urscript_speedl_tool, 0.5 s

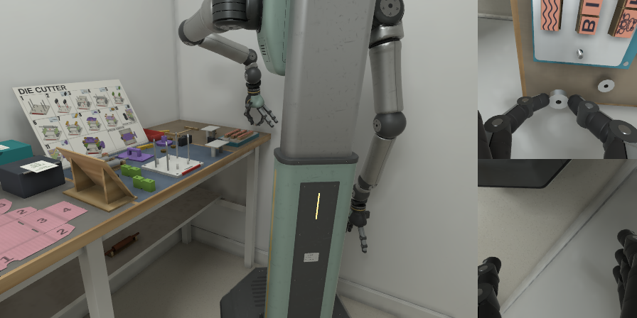R 530 774 1127, 5 100 1, -22 0 98, 126, tips 0 -75 145, 23 74 147, 0 74 147, -23 74 147. L 91 324 1446, 11 97 20, -88 0 48, 20, tips 0 21 145, 23 -96 135, 0 -16 146, -23 -98 133. Base. Camera 1207, 1 34 94, 100 -2 0

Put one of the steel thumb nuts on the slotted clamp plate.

speedl(in_tool([0.000, 0.000, 0.000, 0.00, 0.00, 0.00]), a=5) # right
rq_move(0) # right
set_thumb([0.000, 0.000, 0.000]) # right
set_index([0.000, 0.000, 0.000]) # right
set_middle([0.000, 0.000, 0.000]) # right
set_ring([0.000, 0.000, 0.000]) # right
speedl(in_tool([0.086, 0.035, -0.016, 0.00, 0.00, 0.00]), a=5) # left
rq_move(246) # left
set_thumb([0.000, 0.000, 0.000]) # left
set_index([0.000, 0.014, 0.009]) # left
set_middle([0.000, -0.002, -0.001]) # left
set_ring([0.000, 0.013, 0.009]) # left
set_base([0.000, 0.000, 0.000])
